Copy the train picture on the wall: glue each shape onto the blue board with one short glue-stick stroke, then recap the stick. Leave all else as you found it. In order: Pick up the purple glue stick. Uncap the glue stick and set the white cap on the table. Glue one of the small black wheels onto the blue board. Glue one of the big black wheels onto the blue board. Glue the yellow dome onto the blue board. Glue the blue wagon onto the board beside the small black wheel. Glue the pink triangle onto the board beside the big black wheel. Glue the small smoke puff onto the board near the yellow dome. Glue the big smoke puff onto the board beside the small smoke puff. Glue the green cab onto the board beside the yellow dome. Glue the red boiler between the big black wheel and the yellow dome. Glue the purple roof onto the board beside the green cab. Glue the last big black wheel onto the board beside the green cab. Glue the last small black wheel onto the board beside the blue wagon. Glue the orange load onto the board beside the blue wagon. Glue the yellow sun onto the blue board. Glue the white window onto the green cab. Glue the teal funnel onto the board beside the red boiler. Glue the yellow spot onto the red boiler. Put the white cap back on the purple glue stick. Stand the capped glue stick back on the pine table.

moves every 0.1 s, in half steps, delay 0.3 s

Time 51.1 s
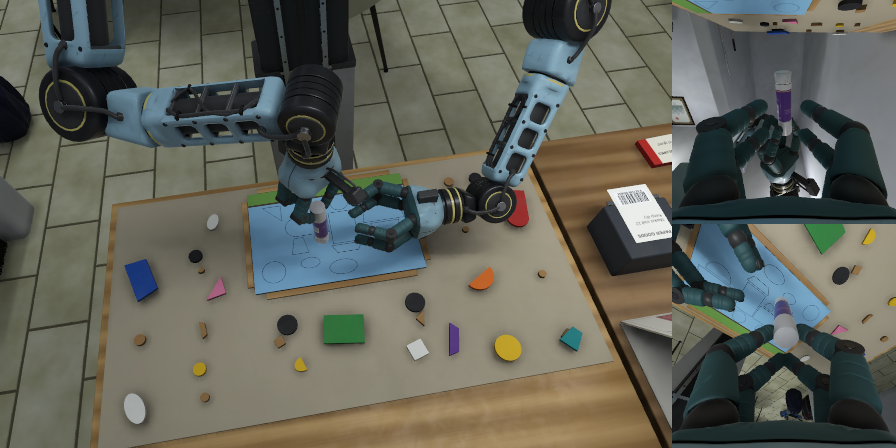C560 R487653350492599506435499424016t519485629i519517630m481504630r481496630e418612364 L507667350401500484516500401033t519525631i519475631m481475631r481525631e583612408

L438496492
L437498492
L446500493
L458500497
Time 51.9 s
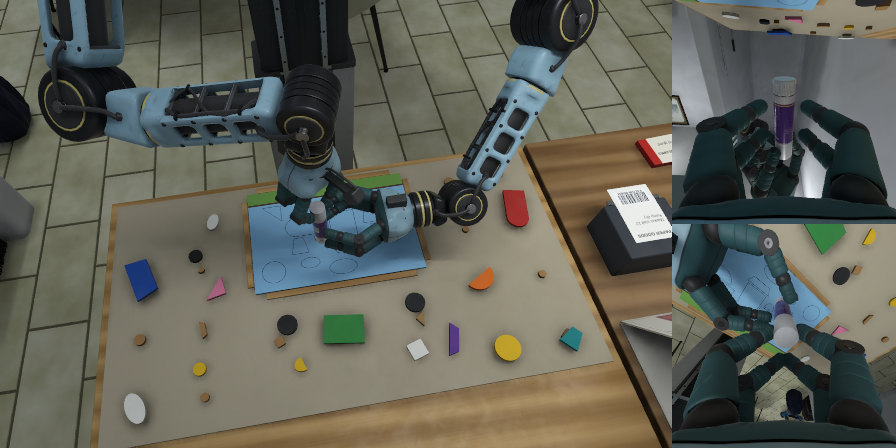C560 R487653350493600506435500424016t519485629i519517630m481504630r481496630e418612364 L494667347401502484516505401033t519525631i519475631m481475631r481525631e578614405

Lt500495500i500505500m500505500r500495500
Lt500495500i500505500m500505500r500495500
Ri500448445 L500500502t500495500i500505500m500505500r500495500
Lt500492498i500513496m500512496r500488496
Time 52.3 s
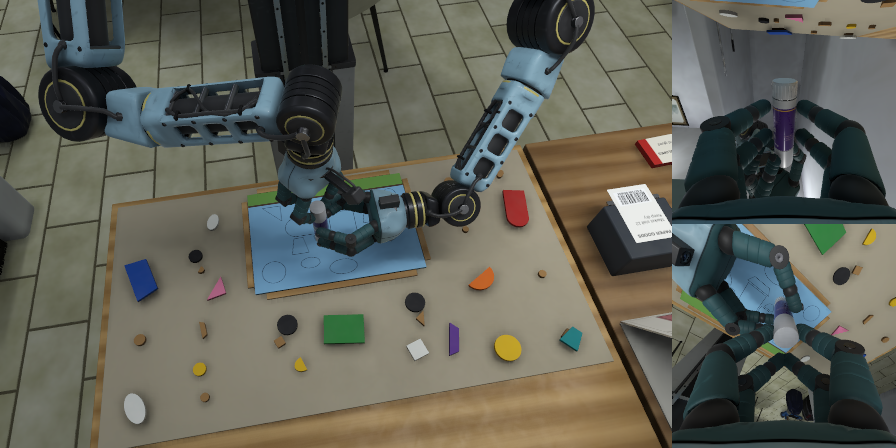C560 R487653350492600506435500424016t519485629i519517630m481504630r481496630e418612364 L492666347401502484516505401024t519520631i519479631m481479631r481521631e577615405

Lt500476487i500537478m500536478r500464479
Lt500463474i500551454m500550455r500450455
Lt500461469i500552446m500552446r500448447
Lt500462471
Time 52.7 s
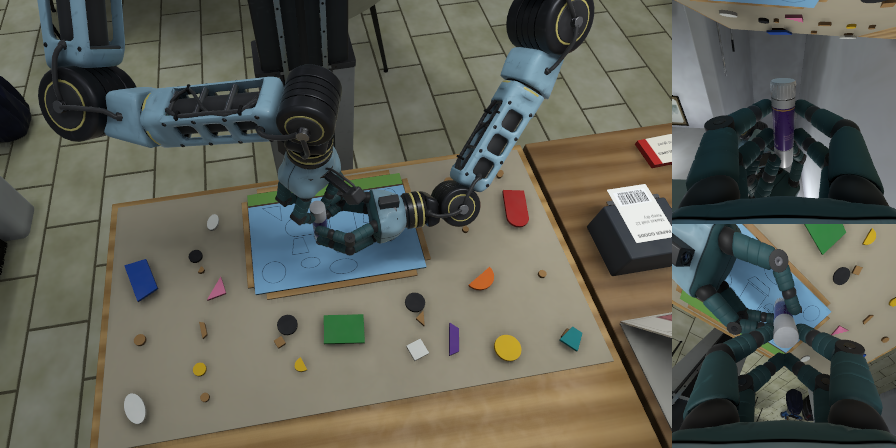C560 R487653350492600506435500424016t519485629i519517630m481504630r481496630e418612364 L492666347401502484516505401019t519517632i519482632m481482632r481518632e577615405

Lm500551447r500450448
hold
Lr500450449
hold
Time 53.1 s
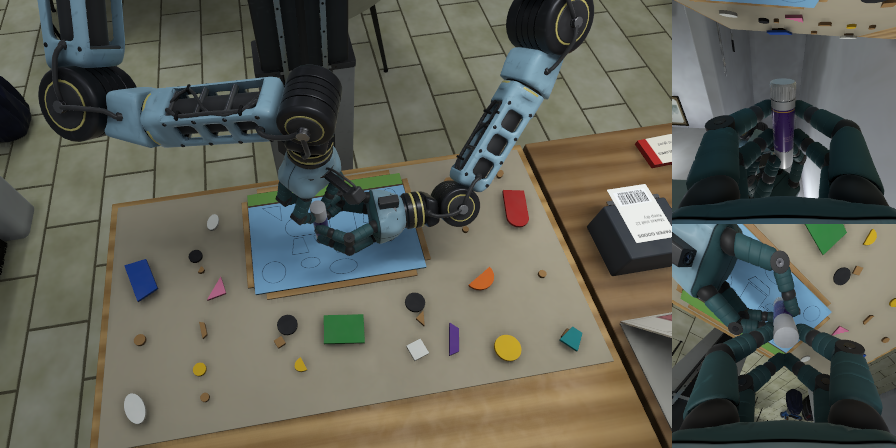C560 R487653350493600506435500424016t519485629i519517630m481504630r481496630e418612364 L491666347401503484516505401015t519515629i519484631m481484631r481515630e577615405

hold
R498496502
R498494502e496490489
R498488500e495486483
R498486500e495484479
R498482500e497484481
R498480500e497484481
R498480500e497482481
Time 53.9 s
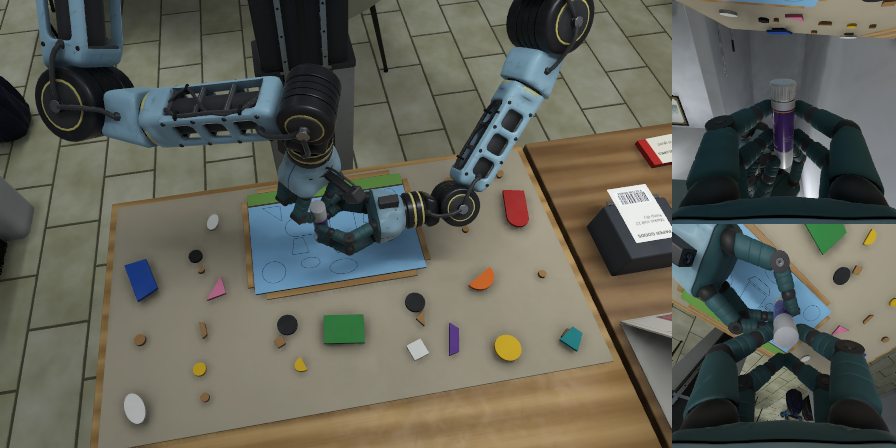C560 R487653350493600507435500424016t519485629i519517630m481504630r481496630e417611363 L491666347401502484516504401015t519515629i519484631m481484631r481515630e577615404

R498484502t500536476i500448444e497484483
R498480502e497482481
R500480502e497482481
R498478500e499482482
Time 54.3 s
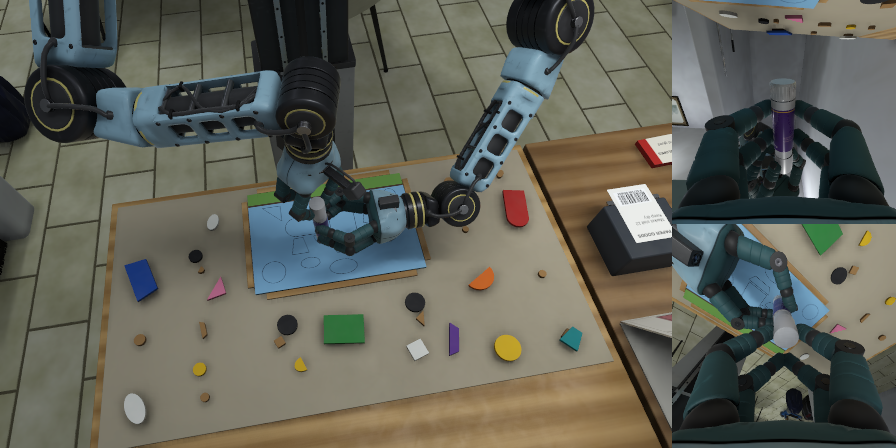C560 R487650349492600506435500424016t519485629i519517630m481504630r481496630e417608360 L492667347401503484516505401015t519515629i519484631m481484631r481515630e577615405

R498478500e499482484
R498478500e499482484
R500482502e499482484
R500488502 Lt500463473
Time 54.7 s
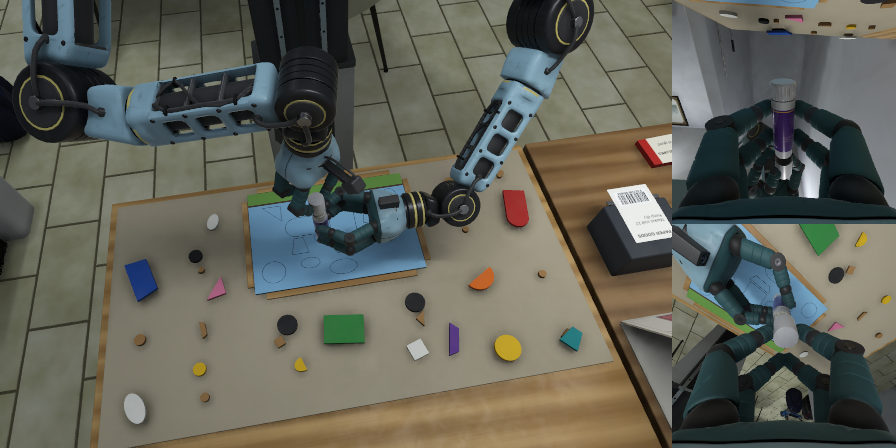C560 R487646349493600506435500424016t519485629i519517630m481504630r481496630e416605357 L492667347401503484516505401015t519515629i519484631m481484631r481515630e577615405

hold
hold
hold
hold
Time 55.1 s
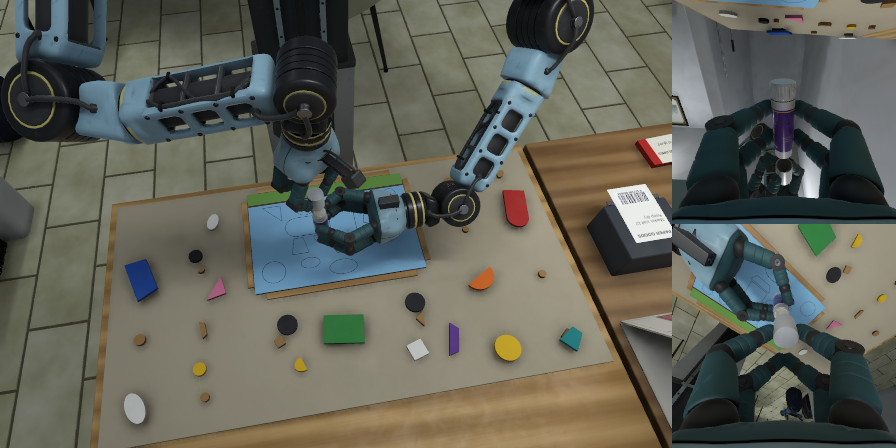C560 R487643349493600506435500424016t519485629i519517630m481504630r481496630e416602354 L492667347401502484516505401015t519515629i519484631m481484631r481515630e577615405

R479500503t500532481i500450452m500457452r500543452e479488494 L501502508514500502500t500467478i500549454m500549455r500452457
R457502503t500528485i500453459m500459460r500541460e453474492 L506504515532502503500t500470482i500546461m500546462r500456464
R425512510t500526487i500455463m500461464r500539464e418458495 L510508524556502505500t500472484i500544466m500544466r500458468
R400526518t500525488i500457466m500463467r500537467e396460513 L513510531574502506500t500474486i500542469m500542469r500460471
R386548528500500500500t500524489i500458469m500464470r500536470e386470538 L517512535584502508500t500475487i500541471m500540472r500461474
R380564537498500502500i500460471m500465471r500535471 L516512539588502508500t500476488i500540473m500539473r500462475
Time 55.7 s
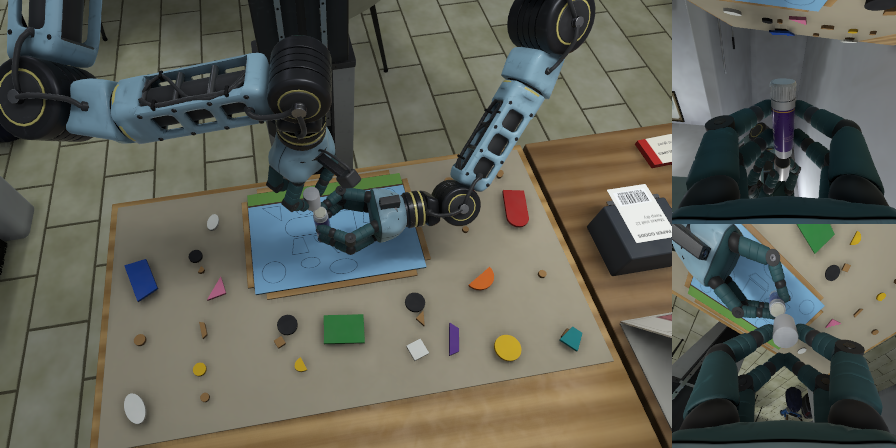C560 R484643349493600506435500424017t519485629i519517630m481504630r481496630e413600353 L492667348401503484516512402015t519515629i519484631m481484631r481515630e578615405

R382576541t500524489i500461473m500466472r500534472 L520514540590500509500i500539474m500538474r500463476
R381580545498500502500i500462474m500466473r500534473 L520514540590500507500t500477489i500538475m500538475r500464477
R379582545498500502500m500467474r500533474 L520512538590500505500
R375584546498500502500 L518508537590500505500
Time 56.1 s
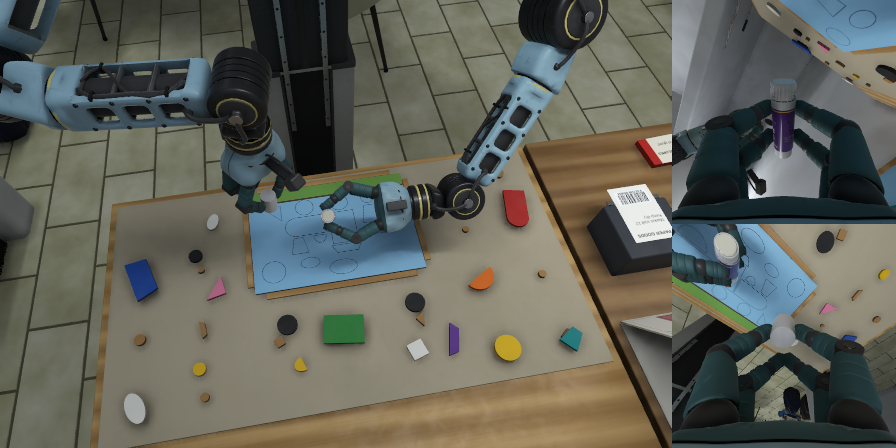C560 R465651353493600505434499424017t519483630i519516630m481505630r481495630e393594359 L495669354401505487513557419015t519515630i519483631m481484631r481516630e581612405

R375584546498500502500t500523489i500463475 L518506537590498505500t500478489i500537476m500537476r500465478
R377582545498500502500t500523490m500467475r500533475 L518502539590496505500e524478492
R381576543496500501500 L520500540593496503500
R383574544i500463476 L522498540597496502500
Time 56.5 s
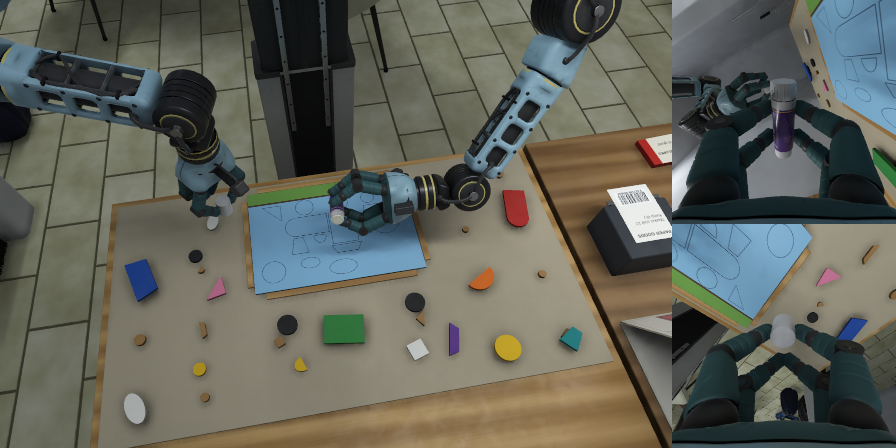C560 R444665360492600504434498425017t519483630i519516630m481505630r481495630e376589372 L498671360401508490511592462016t519516630i519483631m481484631r481516630e585610405

R392576541498500502500 L522500540595496501500
R405578535498500502500 L520502540593496501500
R435566526498500502500 L518504539591494501500
R465550515 L520508538591494501500
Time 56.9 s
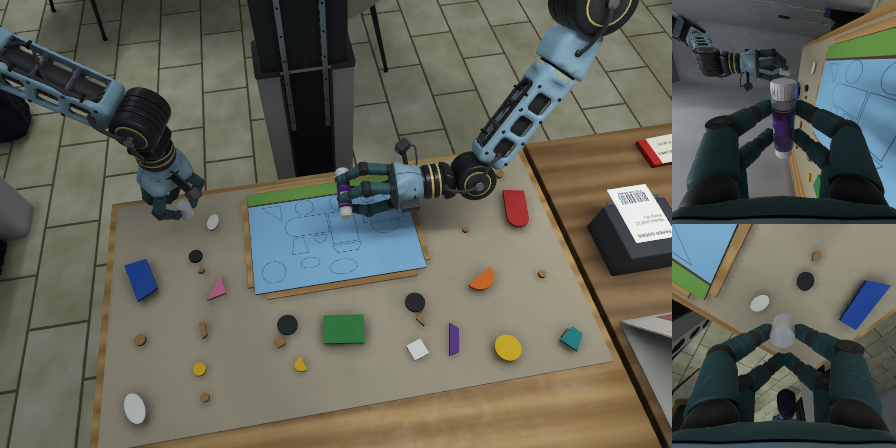C560 R422680368492600502434496425017t519483631i519516630m481505630r481495630e367580383 L502672367401511493510598518016t519516630i519483631m481484631r481516630e590605404

R489536506 L518516537591492499500
R500528502 L520522538589492498500
R500520502 L520530540590492496500
R500512502 L518534537585492498500
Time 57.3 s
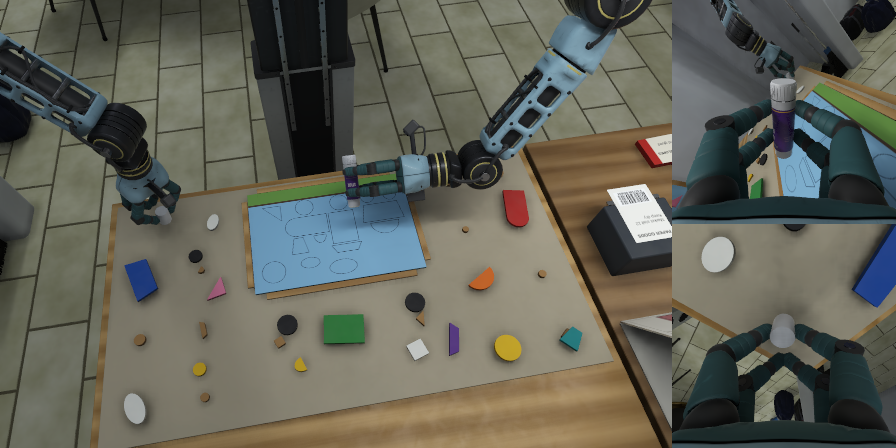C560 R409692373491600501434495425017t519483631i519516630m481505630r481495630e366580386 L505673374401514496508572569016t519516630i519483631m481484631r481516630e593602403

R500508502 L515532531571494497500
L510526524555494497500
R502504502 L506516513533496497500
Rt500518493i500471485m500474483r500526483
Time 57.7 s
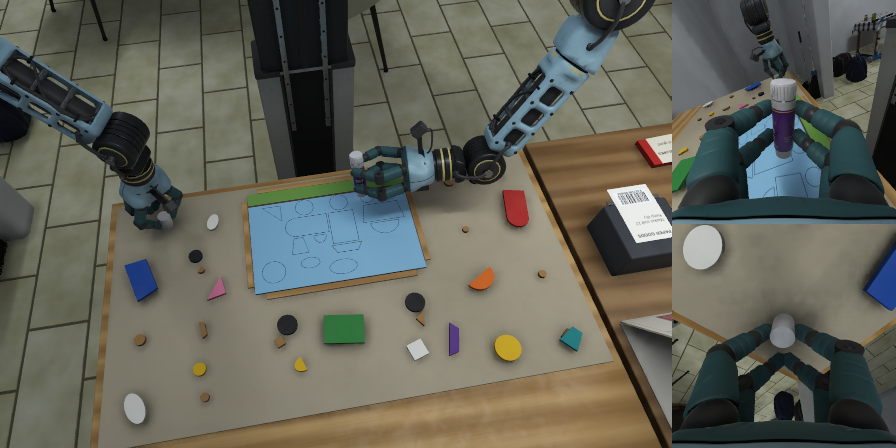C560 R409696373491600501434495425017t519483631i519516630m481505630r481495630e367582386 L508678381401516500504525597016t519516630i519483631m481484631r481516630e593601402

Rt500506498i500489496m500491495r500509495
Rt500499500i500501500m500501500r500499500
Rt500497500i500503500m500503500r500497500
Rt500494500i500504500m500505500r500495500
